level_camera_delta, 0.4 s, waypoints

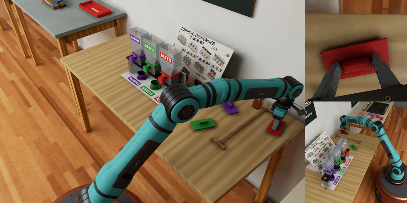R 578 972 968, 0 100 0, -62 0 -78, 56. Base. Camera 1000, -2 64 77, 100 4 0

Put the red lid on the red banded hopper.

R500502499500500500448 B500500500
